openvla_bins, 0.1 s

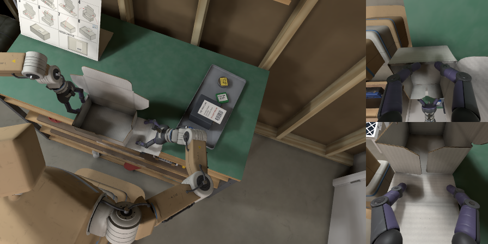R -185 49 1271, -84 -6 54, 30 -88 37, 87, tips 0 -53 146, 0 51 146. L -449 -72 1208, 16 42 89, 31 -88 36, 28, tips 0 24 146, 0 -21 146. Base. Camera 1230, 9 -36 -93

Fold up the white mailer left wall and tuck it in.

128 128 128 128 128 128 89 128 134 127 128 120 126 133 128 124 136 130 152 143 128 128 128 128 127 128 128 128 128
